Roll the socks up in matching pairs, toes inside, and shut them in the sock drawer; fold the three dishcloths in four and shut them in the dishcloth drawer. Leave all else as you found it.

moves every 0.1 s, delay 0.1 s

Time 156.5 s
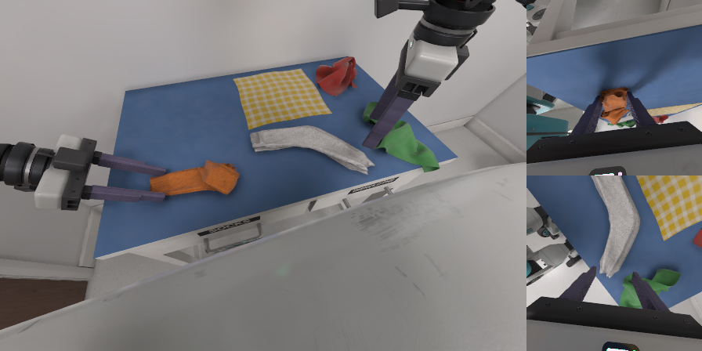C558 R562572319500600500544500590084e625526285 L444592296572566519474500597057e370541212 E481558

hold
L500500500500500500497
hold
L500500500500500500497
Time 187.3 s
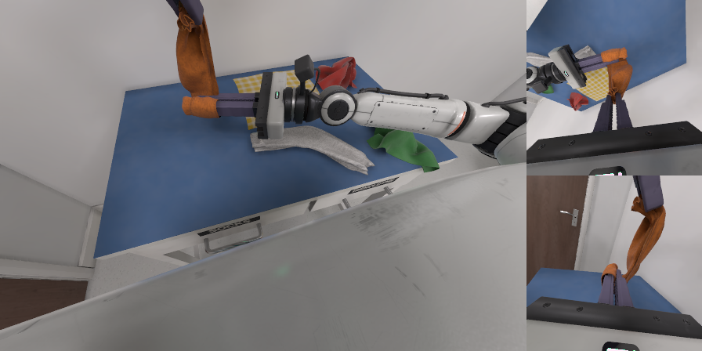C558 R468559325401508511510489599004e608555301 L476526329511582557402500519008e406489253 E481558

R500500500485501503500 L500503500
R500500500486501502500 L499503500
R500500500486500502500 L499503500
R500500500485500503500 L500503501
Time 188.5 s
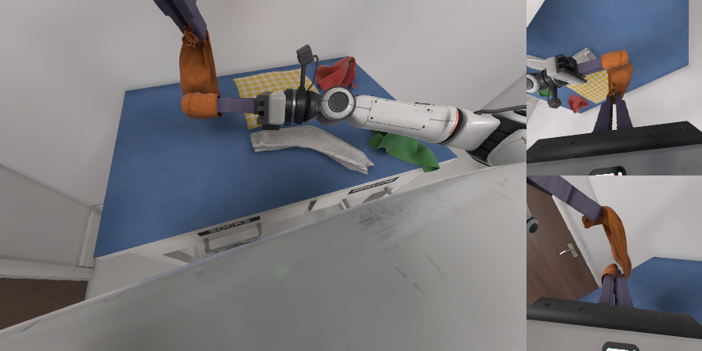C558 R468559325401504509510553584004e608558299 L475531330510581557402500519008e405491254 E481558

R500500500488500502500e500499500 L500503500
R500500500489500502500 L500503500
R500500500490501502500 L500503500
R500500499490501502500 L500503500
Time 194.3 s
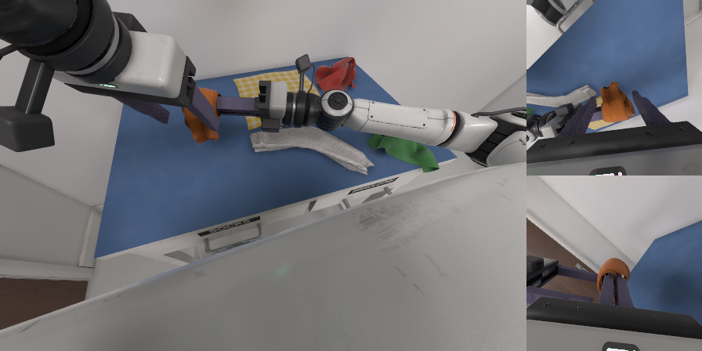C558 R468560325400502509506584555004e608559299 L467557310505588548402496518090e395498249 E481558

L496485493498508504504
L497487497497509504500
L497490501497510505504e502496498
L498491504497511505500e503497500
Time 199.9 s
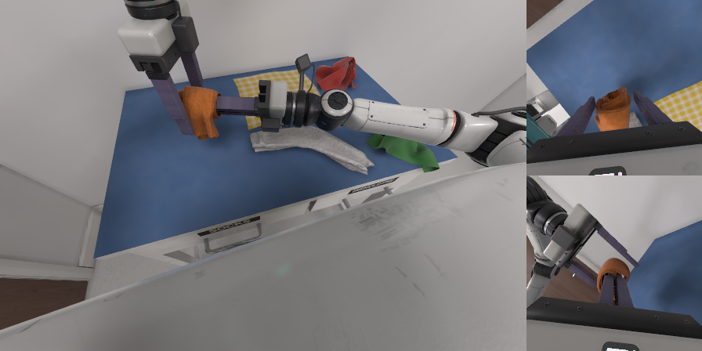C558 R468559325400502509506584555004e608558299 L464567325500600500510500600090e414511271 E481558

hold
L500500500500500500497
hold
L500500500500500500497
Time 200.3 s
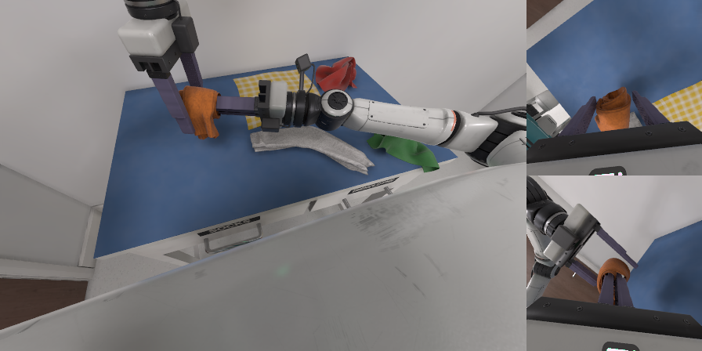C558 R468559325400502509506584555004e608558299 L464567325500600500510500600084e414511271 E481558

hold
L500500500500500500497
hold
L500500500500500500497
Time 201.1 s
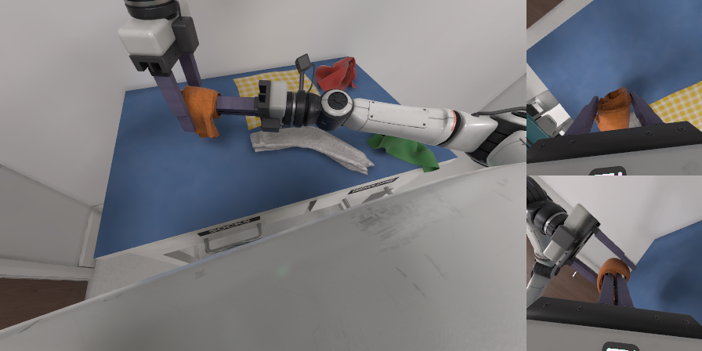C558 R468559325400502509506584555004e608558299 L464567325500600500510500600072e414511271 E481558

hold
L500500500500500500497
hold
L500500500500500500497
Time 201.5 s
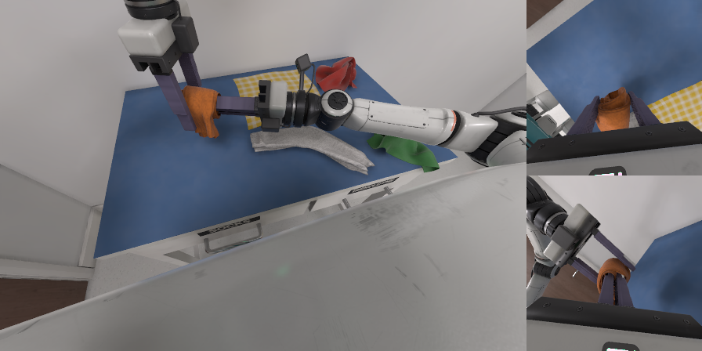C558 R468559325400502509506584555004e608558299 L464567325500600500510500600066e414511271 E481558

hold
L500500500500500500497
hold
L500500500500500500497
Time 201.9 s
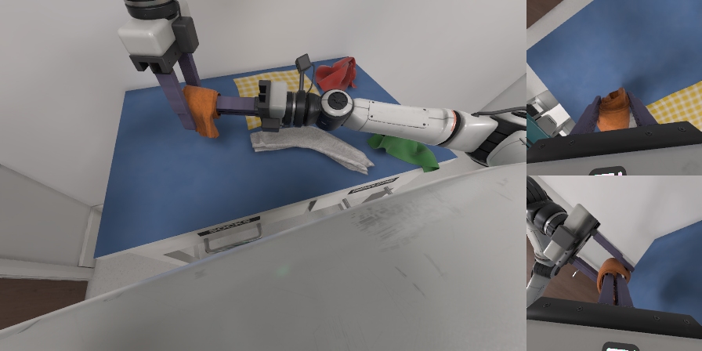C558 R468559325400502509506584555004e608558299 L464567325500600500510500600060e414511271 E481558

hold
L500500500500500500497
hold
L500500500500500500497
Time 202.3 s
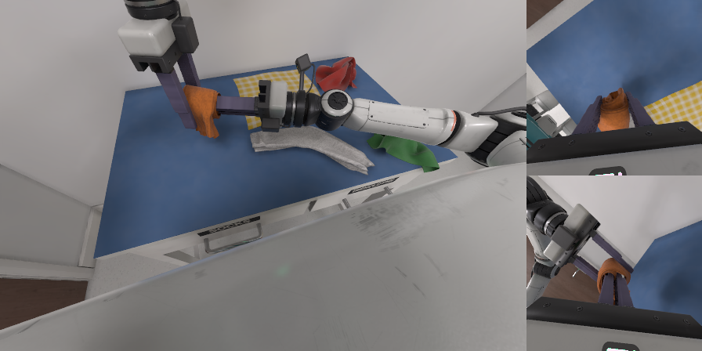C558 R468559325400502509506584555004e608558299 L464567325500600500510500600054e414511271 E481558

hold
L500500500500500500497
hold
L500500500500500500497
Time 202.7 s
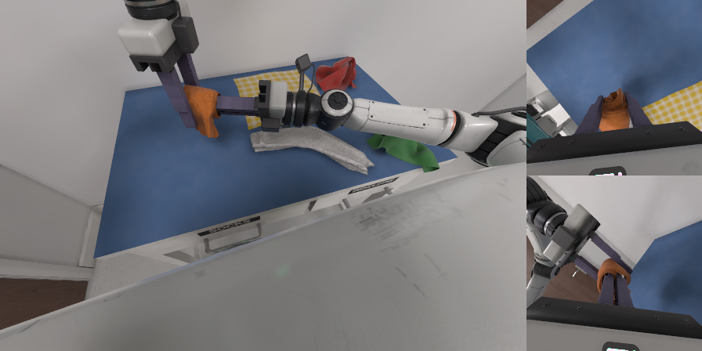C558 R468559325400502509506584555004e608558299 L464567325500600500510500600048e414511271 E481558

hold
L500500500500500500497
hold
L500500500500500500497
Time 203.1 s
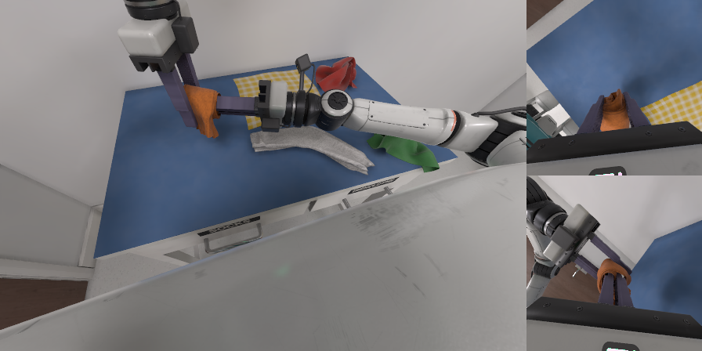C558 R468559325400502509506584554004e608558299 L464567325500600500510500600042e414511270 E481558

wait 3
R500500500500500500510
R500500500500500500508
hold
hold
R498499498500499500497 L501500500500500499497
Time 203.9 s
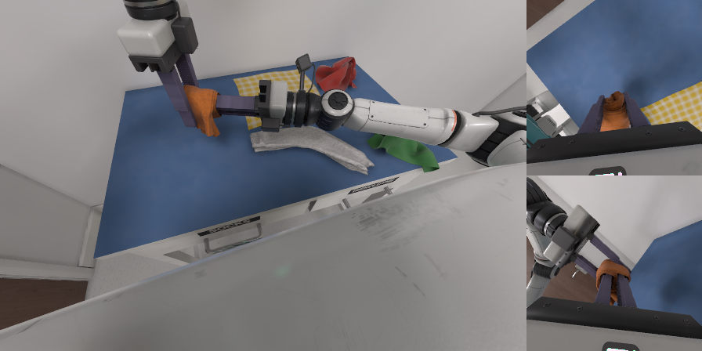C558 R468560325400502510507584554013e608558299 L464567325500600500509500600042e414511270 E481558

L501500500500500499496
L501500500500500500508
hold
R499500498 L502500501500500500497
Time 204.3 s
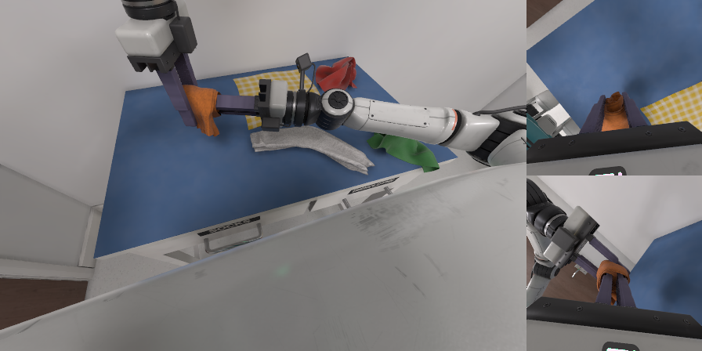C558 R468559325400502510507584554009e608558299 L464567324500600500509500600038e413511270 E481558

hold
R499500498500500501503
hold
R498500497500499500500
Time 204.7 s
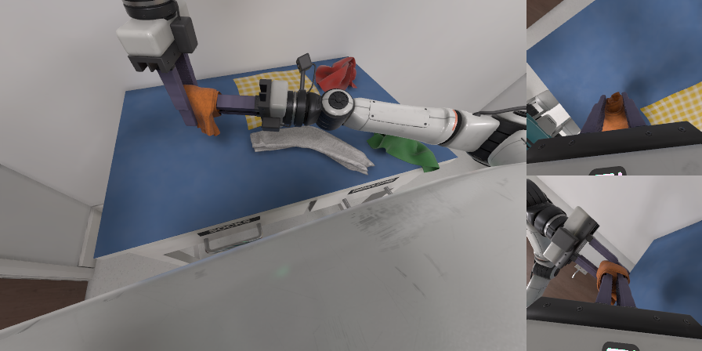C558 R468559326401501510507584554009e608558299 L464567325500600500509500600037e414511270 E481558

hold
hold
hold
L499500501
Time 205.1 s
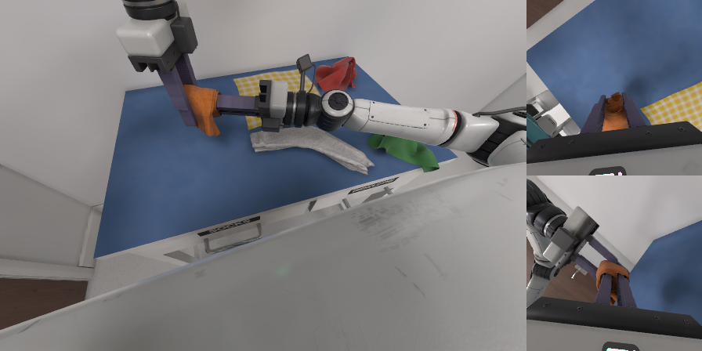C558 R468559326401501510507584554011e608558299 L464567324500600499509501600037e414511270 E481558

L497500501
L496500502501500500497
R499500498 L497500502
L498500501500500500500
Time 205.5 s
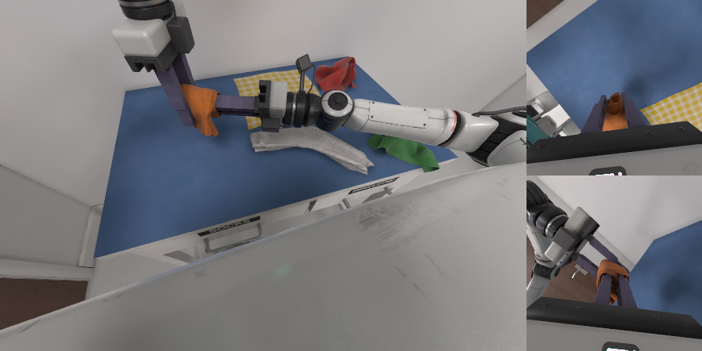C558 R468559325401501510507584554012e608558299 L463567325500600500509500600036e413511270 E481558

hold
L500500500500500500497
hold
L500500500500500500497
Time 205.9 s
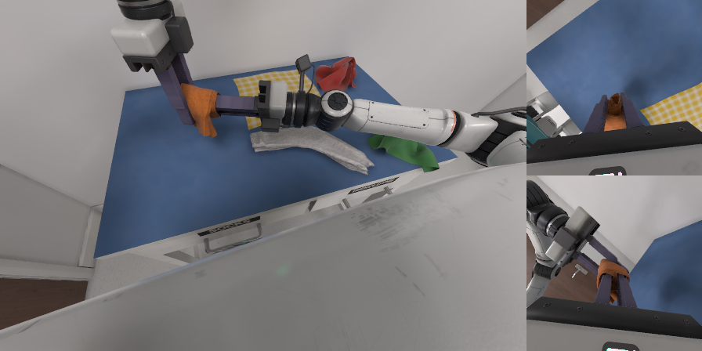C558 R468559325400501510506584554012e608559299 L462567325500600500509500600031e412511270 E481558

hold
L500500500500500500497
hold
L500500501500500500497
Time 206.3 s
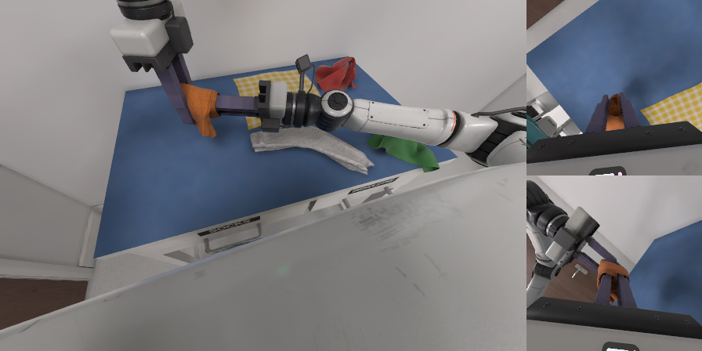C558 R468559325400501510506584554012e608559299 L462567325500600500510500600026e412511270 E481558

hold
L501500500500500500497
hold
L501500500500500500497
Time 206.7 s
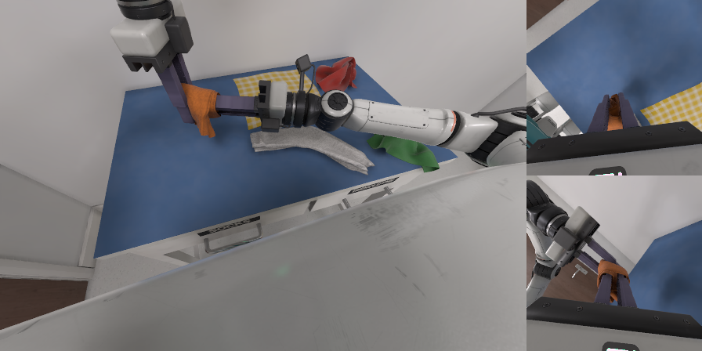C558 R468559325400501510506584554012e608559299 L462567325500600500510500600021e412511270 E481558

hold
L500500501500500500497
Le500497499
hold
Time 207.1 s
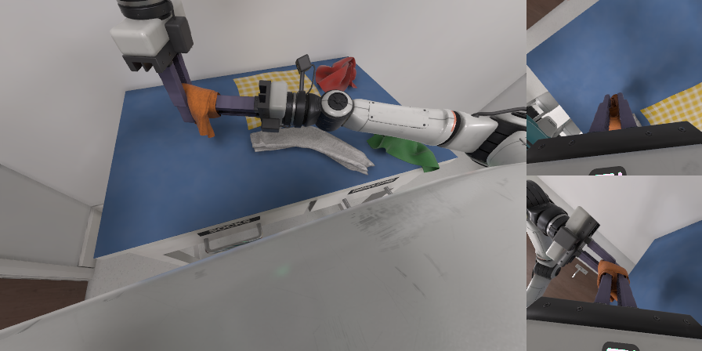C558 R468559325400501510506584554012e608559299 L462567325500600500510500600017e412511270 E481558

hold
R499500499500500500497 L500501500500500500496
hold
R500500500500499500497 L501500500500499500496
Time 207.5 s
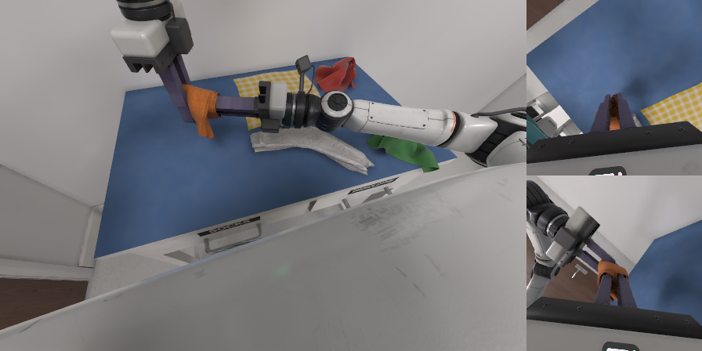C558 R468560325400501510506584554012e608559299 L462567325500600500510500599015e412511270 E481558

L501500501
L501500501500500500496
R499500499
hold
hold
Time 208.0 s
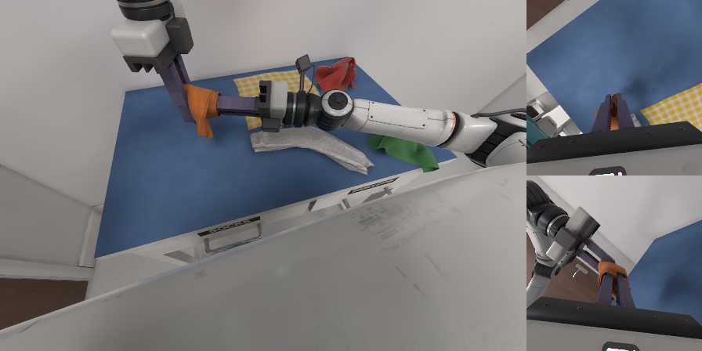C558 R468560325400501509506584554008e608559299 L462567325500600500510500600012e412511270 E481558

L498500501500500500497
L495500501500500500505
L493500501
L491500501500500500505
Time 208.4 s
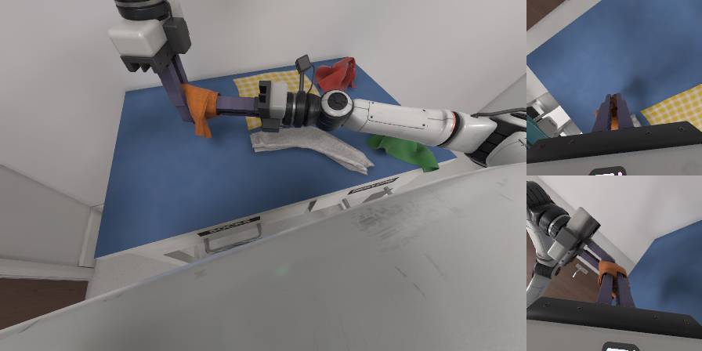C558 R468560325400501509506584554008e608559299 L461567325500600500510500600011e412511269 E481558

L492500501
L494501501
hold
L498500500
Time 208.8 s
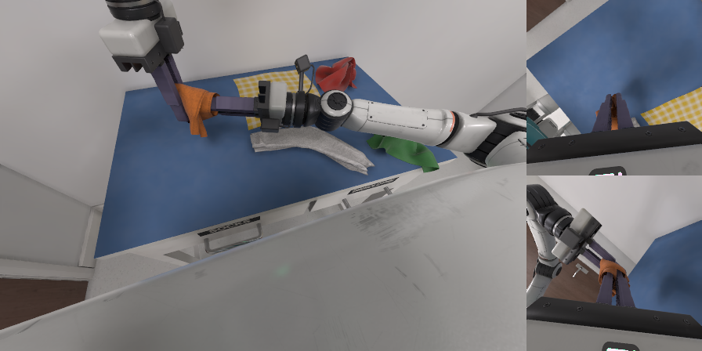C558 R468560325400501509506584554008e607559299 L458568325500600500510500600010e410511269 E481558

hold
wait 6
L499500500
L497500500
L495500500
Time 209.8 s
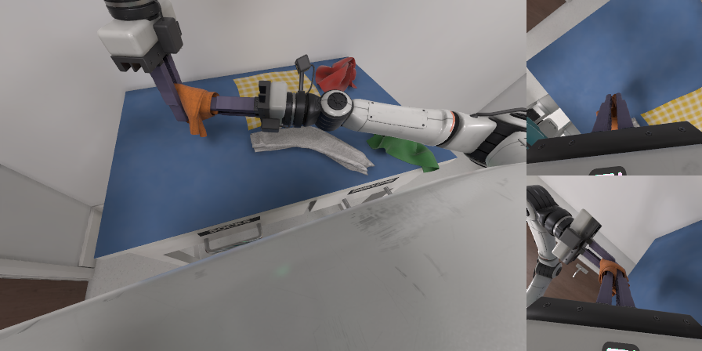C558 R468560325400501509506584554008e607559299 L458568325500600500510500600010e410511269 E481558

L495500501
L495500501
L494500500
L494500500
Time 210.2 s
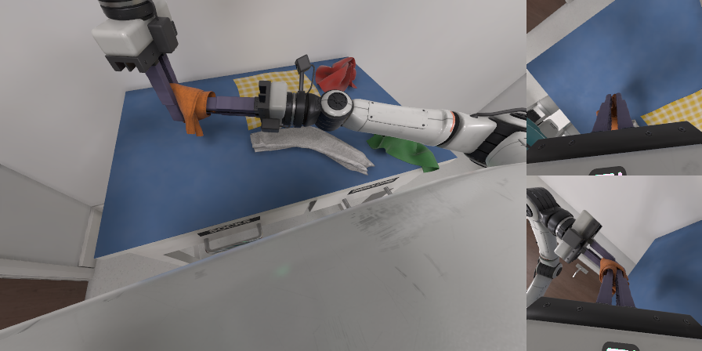C558 R468560325400501509506584554008e608559299 L455568326500600500510500600010e409512268 E481558

L495500501
L495500501
L495500500
L496500500
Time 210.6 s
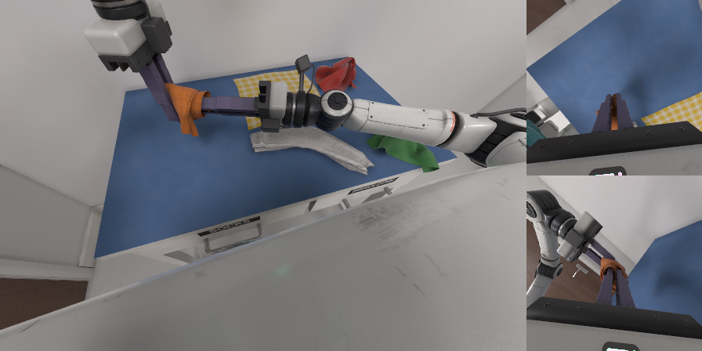C558 R468560325400501509506584554008e608559299 L453568326500600500510500599010e408512267 E481558

L497500500
hold
hold
hold
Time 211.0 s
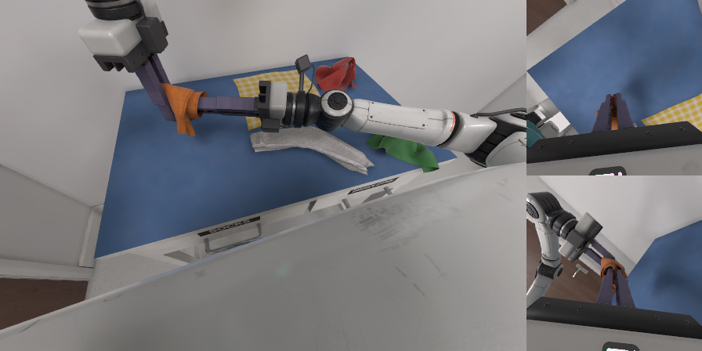C558 R468560325400501509506584554008e608559299 L452568326500600500510500600010e407512267 E481558

L498500501
L496500501
L494500500
L494500500
L493500501
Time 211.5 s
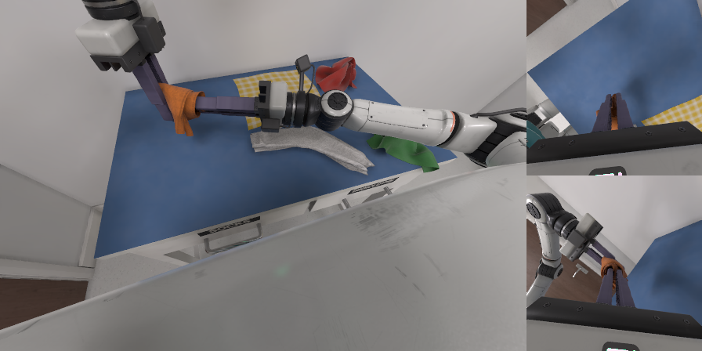C558 R468560325400501509506584554008e608559299 L450568326500600500510500600010e406512266 E481558

L492500501
L492500501
L493500501
L494500501e497497496
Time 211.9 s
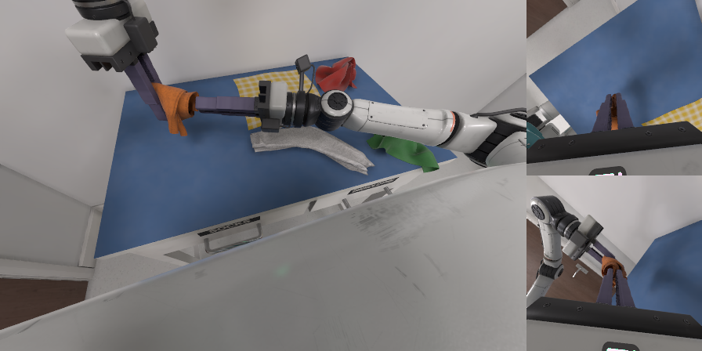C558 R468560325400501509506584554008e608559299 L447568326500600500510500600010e404513266 E481558

L494500501
L495499500
L497500500
L498500500
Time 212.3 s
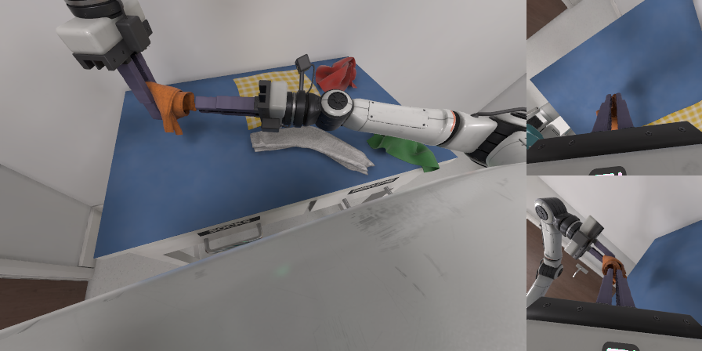C558 R468559325400501509506584554008e608559299 L444567327500600500510500600010e404512265 E481558

hold
hold
hold
hold
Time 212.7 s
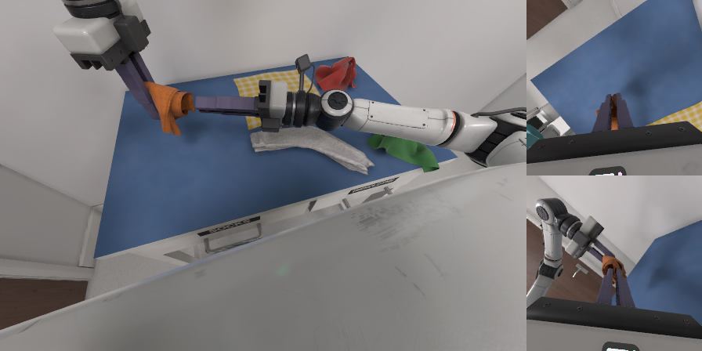C558 R468559325400501509506584554008e608559299 L444567327500600500510500600010e403512265 E481558

L497502499504498500500
L492503499508497500500
L489502499511497500500
L488502499512496500500
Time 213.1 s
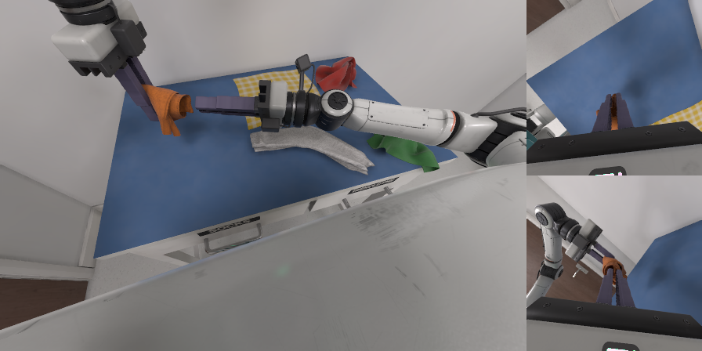C558 R468559325400501509506584554008e608559299 L443568326500600504508496600010e399512262 E481558

L486503498514496500500
L484503498515496501500
L484504498516495501500
L484504498517495501500
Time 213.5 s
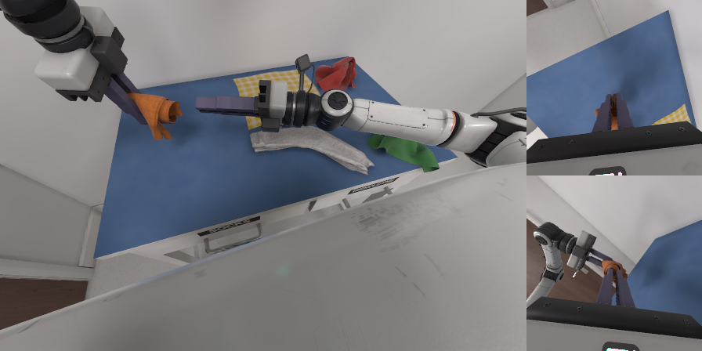C558 R468559325400501509506584554008e608559299 L436569325498596527502473596010e388514251 E481558

L483504498517495500500e479507470
L483505498517495500500
L483505497516495501500
L484505497515495501500
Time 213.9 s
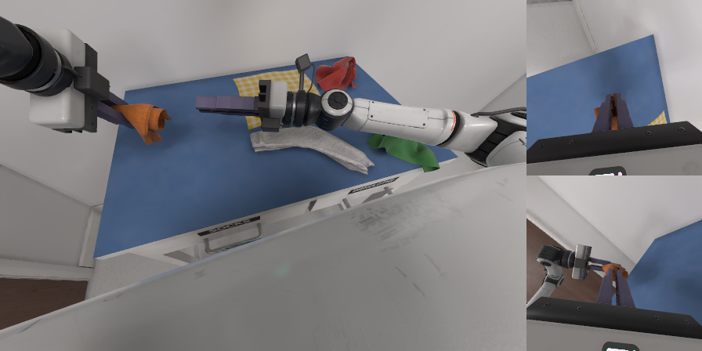C558 R468559325400501509506584554008e608559299 L428571325494586551495449586010e379517238 E481558

L486504498515495500500
L487506498513496500500
L488506499511497501500
L490506499509497501500
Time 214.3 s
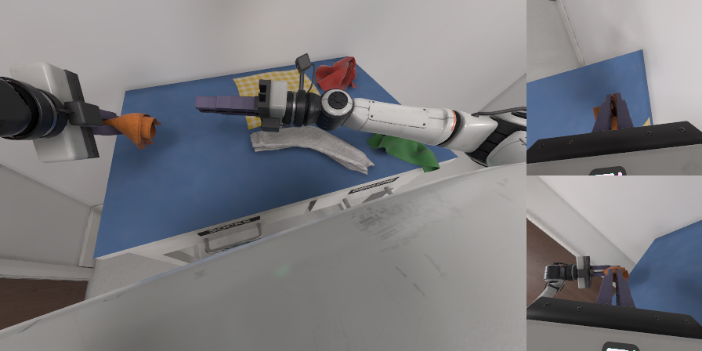C558 R468559325400501509506584554008e608559299 L422574323489572568490431572010e373524227 E481558

L493507499506498500500
L495507499504499500500
L497508498502499500505
L500510496
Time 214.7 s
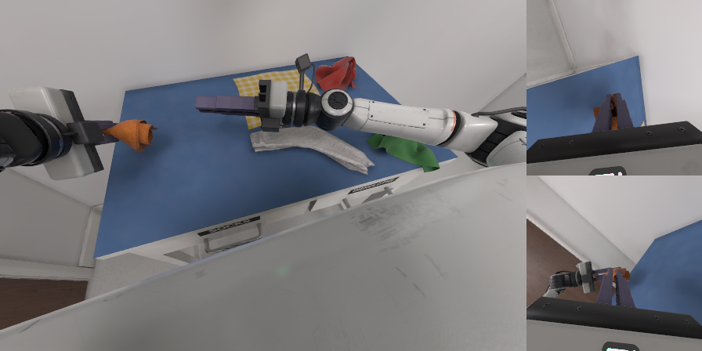C558 R468559325400501509506584554008e608559299 L418577323486565575488424564010e372528223 E481558

L501513495
L501514494
L501513493
L502511493
